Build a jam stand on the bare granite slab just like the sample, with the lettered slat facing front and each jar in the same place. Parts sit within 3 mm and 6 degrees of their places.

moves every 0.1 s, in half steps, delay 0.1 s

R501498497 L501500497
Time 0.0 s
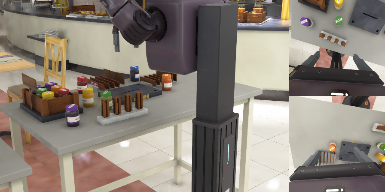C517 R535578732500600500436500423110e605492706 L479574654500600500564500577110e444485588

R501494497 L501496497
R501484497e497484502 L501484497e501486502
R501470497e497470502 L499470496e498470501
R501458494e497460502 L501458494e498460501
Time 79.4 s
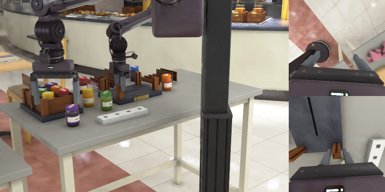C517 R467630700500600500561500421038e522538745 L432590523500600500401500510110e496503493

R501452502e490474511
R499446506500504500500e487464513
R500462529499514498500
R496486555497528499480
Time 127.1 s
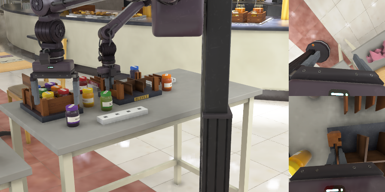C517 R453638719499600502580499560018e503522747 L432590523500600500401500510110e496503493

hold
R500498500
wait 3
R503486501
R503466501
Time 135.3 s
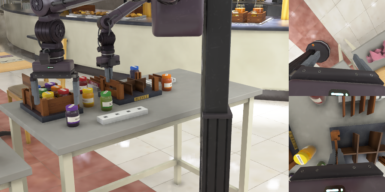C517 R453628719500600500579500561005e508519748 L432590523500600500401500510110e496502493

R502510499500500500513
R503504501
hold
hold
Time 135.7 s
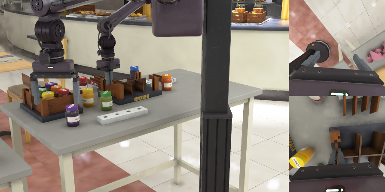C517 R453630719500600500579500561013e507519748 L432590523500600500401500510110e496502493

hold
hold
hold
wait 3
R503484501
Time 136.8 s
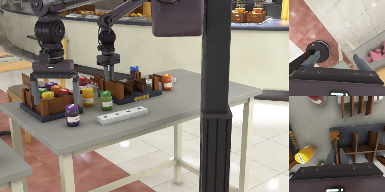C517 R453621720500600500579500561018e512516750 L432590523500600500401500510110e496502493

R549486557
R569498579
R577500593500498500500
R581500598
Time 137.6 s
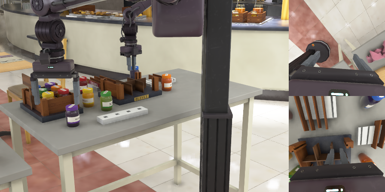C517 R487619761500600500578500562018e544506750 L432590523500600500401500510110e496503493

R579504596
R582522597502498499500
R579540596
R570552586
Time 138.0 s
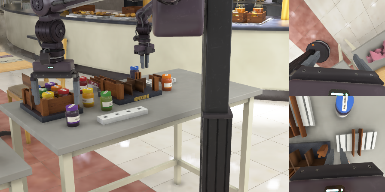C517 R504626783500600500578500563018e547504749 L432590523500600500401500510110e496502493

R559556569
R537542543
R516522518
R506508501
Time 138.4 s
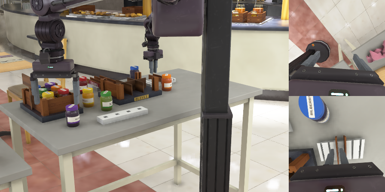C517 R511634791500600500578500563018e540507751 L432590523500600500401500510110e496502493

hold
hold
R502498499500498500500
hold
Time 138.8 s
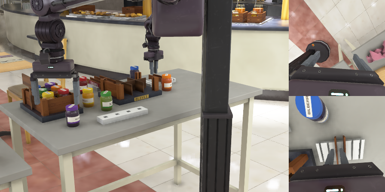C517 R511634791500600500577500564018e540507751 L432590523500600500401500510110e496502493

R501498497500500500500
R501498497
R502500499
R501512497
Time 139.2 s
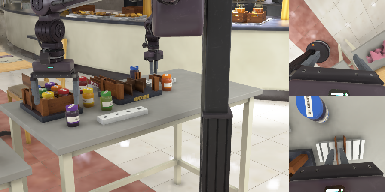C517 R511635791500600500577500563018e540507751 L432590523500600500401500510110e496502493

R501524497
R501528497500502500500
R502526496500502500482
R502516496
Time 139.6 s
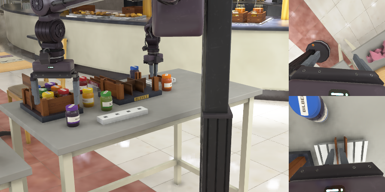C517 R510640791500600500578500563018e536510752 L432590523500600500401500510110e496502493

R502506499
hold
hold
hold
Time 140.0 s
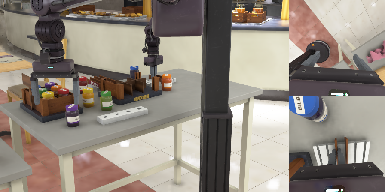C517 R510641791500600500578500563005e535510752 L432590523500600500401500510110e496502493

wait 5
R502498496
hold
hold
hold
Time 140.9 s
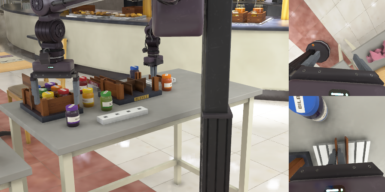C517 R510641790500600500578500563005e535510752 L432590523500600500401500510110e496502493

R502486499
R502470499
R502438499
R499410496
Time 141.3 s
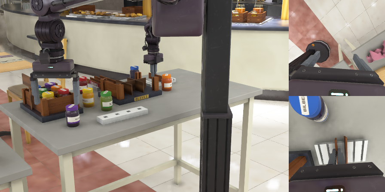C517 R510634791500600500578500563005e541507751 L432590523500600500401500510110e496502493

R498402489e566468483
R494412476
R480444444
R467476412
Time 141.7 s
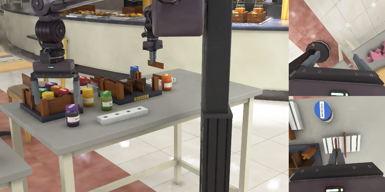C517 R507616782500600500578500563005e553500747 L432590523500600500401500510110e496502493

R457494390500502500500
R457498383498504501500e508504497
R461498392e498510501
R467500409e489510505
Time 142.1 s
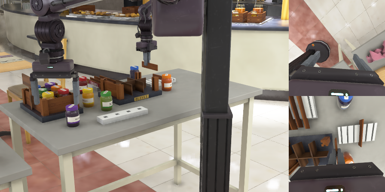C517 R499616760500600500579500561005e556500746 L432590523500600500401500510110e496502493

R482506443
R494508476
R500506493
hold
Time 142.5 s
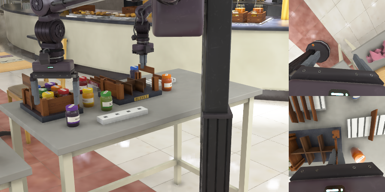C517 R496617752500600500579500561005e554501747 L432590523500600500401500510110e496502493

R502500499
hold
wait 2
R503508501
R504516502
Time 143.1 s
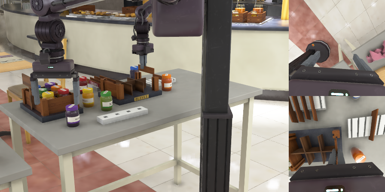C517 R496618752500600500579500562005e553501747 L432590523500600500401500510110e496502493

R503514501
R503510501
R504508499
R502504499
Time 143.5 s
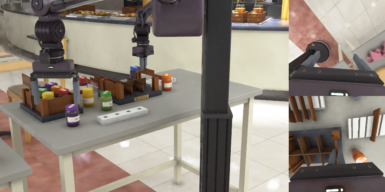C517 R496621753500600500579500561005e552502748 L432590523500600500401500510110e496502493

R502502499
R502500499
hold
hold
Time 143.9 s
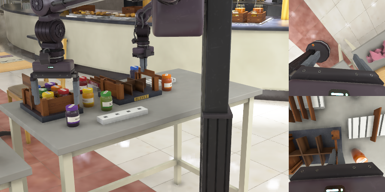C517 R496621753500600500579500562005e551502748 L432590523500600500401500510110e496502493

R502508499
R502520499
R502534499
R502544499
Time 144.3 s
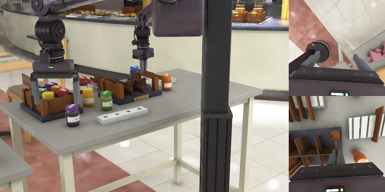C517 R496626752500600499579500562005e548503749 L432590523500600500401500510110e496502493

R500546500
R502544499
R503534498
R503524501
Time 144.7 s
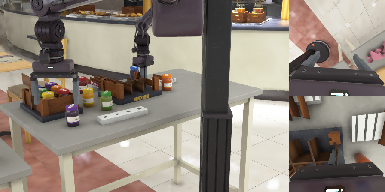C517 R496636753500600499579500561005e542506751 L432590523500600500401500510110e496502493

R503516501
R502510499500502500513
hold
R502500499
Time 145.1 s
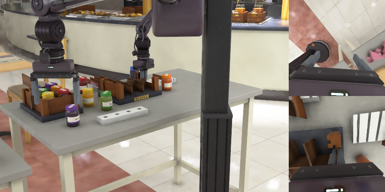C517 R496638753500600499579500561005e539507751 L432590523500600500401500510110e496502493

hold
hold
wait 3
R502488499
R502470499
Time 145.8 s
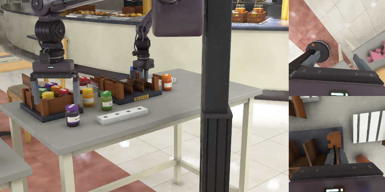C517 R496638753500600499579500561018e540507751 L432590523500600500401500510110e496502493

R504440502
R507420510e560478485
R519428533500498500500
R532452560
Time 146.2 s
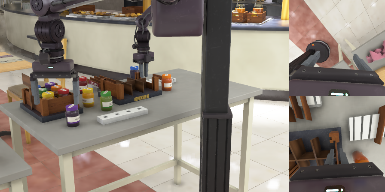C517 R497625755500600500579500561018e552502748 L432590523500600500401500510110e496502493

R545488588
R550520606500498500500
R553538611
R554544608500498500500e464524514
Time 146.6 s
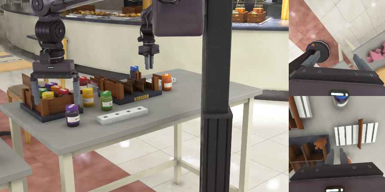C517 R508625778500600499578500562018e550501748 L432590523500600500401500510110e496502493

R551542596
R540536579
R526524547
R512510518
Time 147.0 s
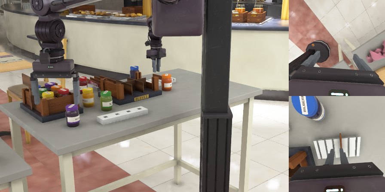C517 R516633795500600499578501563018e541507751 L432590523500600500401500510110e496502493

R504502502
R503500498502500499500
hold
hold
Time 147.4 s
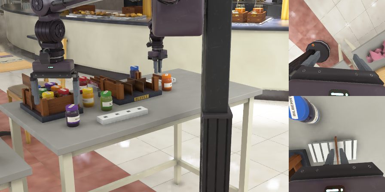C517 R517634796501600499578500563018e540507751 L432590523500600500401500510110e496502493

R501512497
R501524497
R501528497
R501526497501500502482
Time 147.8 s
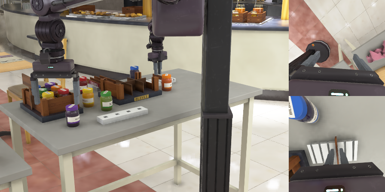C517 R517638796501600499578500563018e536510751 L432590523500600500401500510110e496502493

R502516499
R503504498
R503500498
hold
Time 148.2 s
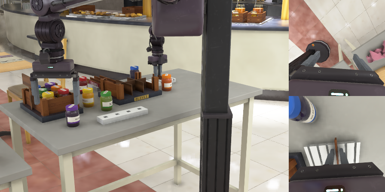C517 R517641796500600500578500563008e535511752 L432590523500600500401500510110e496502493

hold
hold
hold
hold
R501484497
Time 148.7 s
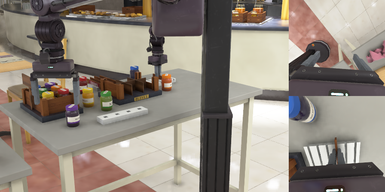C517 R517641796500600500578500563005e534511752 L432590523500600500401500510110e496502493

R502464499
R502430499
R502400496
R496400483
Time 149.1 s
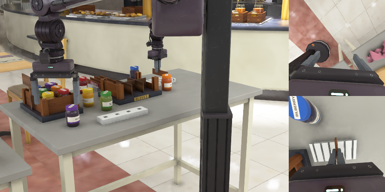C517 R516627796500600500578500563005e546504750 L432590523500600500401500510110e496502493

R488418463
R467454428
R451484396499502498500
R443496380
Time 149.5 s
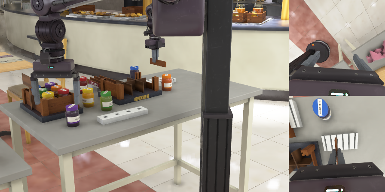C517 R508616777501600500578499562005e555498746 L432590523500600500401500510110e496502493

R444498377500502500500
R448500384
R456500400498502501500e487512506
R473504436e487514506
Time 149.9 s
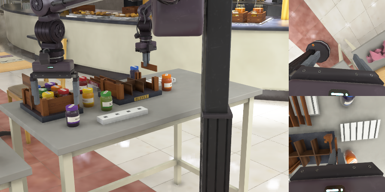C517 R498616756500600500579499561005e554499747 L432590523500600500401500510110e496502493

R489508472
R498508489
hold
hold
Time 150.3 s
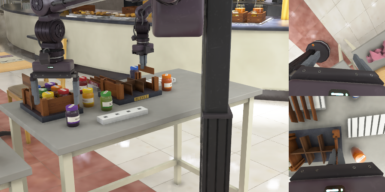C517 R496617752500600500579500561005e553500747 L432590523500600500401500510110e496503493

hold
R503508501
R504516502
R503514501
R503510501
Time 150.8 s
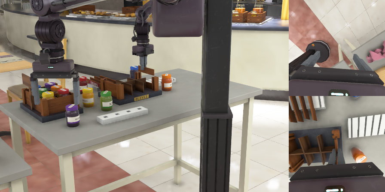C517 R496620752500600500579500561005e551500748 L432590523500600500401500510110e496503493

R503506501
R502504499
R502502499
hold
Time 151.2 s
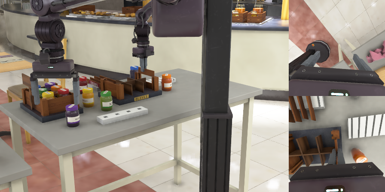C517 R496621752500600500579500561005e550501748 L432590523500600500401500510110e496503493

hold
R502514499
R502530499
R502534499
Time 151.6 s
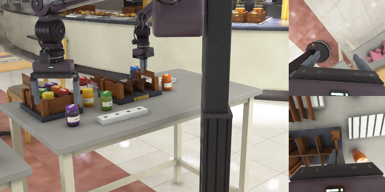C517 R496625752500600500579500561005e548502749 L432590523500600500401500510110e496503493

R502532499
R503522501
R502510499500500500513
R503504498
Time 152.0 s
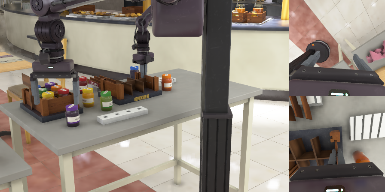C517 R496630752500600500579500561005e545503750 L432590523500600500401500510110e496503493

hold
hold
hold
hold
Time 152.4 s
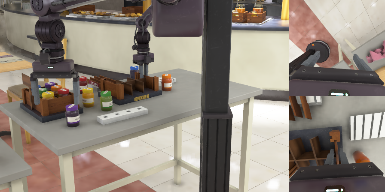C517 R496630752501600500579500561018e545504750 L432590523500600500401500510110e496503493

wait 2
R502484499
R500466500
R496452501
R489448502
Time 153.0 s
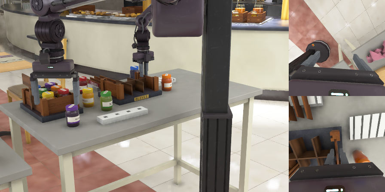C517 R496626753501600500579500561018e548501749 L432590523500600500401500510110e496503493

R460464512
R429488523
R401504531
R384512538
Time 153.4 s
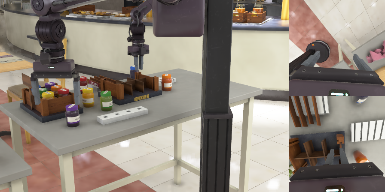C517 R485620756500600500579500561018e540506751 L432590522500600500401500510110e496503493

R379522538
R381530537e381548497
R383534536e374546482
R383536536e364548467
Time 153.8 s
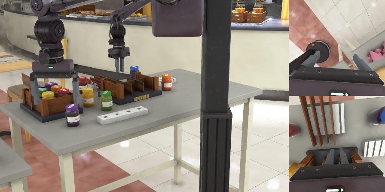C517 R453626766501600499579500561018e514517750 L431590523500600500401500510110e496502493

R398538531
R415532527
R448522519
R479510509
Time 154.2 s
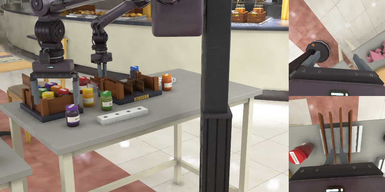C517 R435633771501600499579500561018e490526739 L431590523500600500401500510110e496503493

R498502504
hold
hold
hold
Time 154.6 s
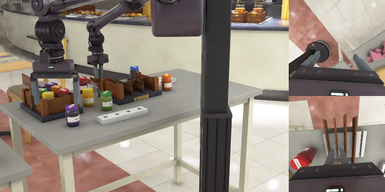C517 R434634772500600499579500561018e489527738 L432590523500600500401500510110e497503493

R502500499
hold
hold
R506500498
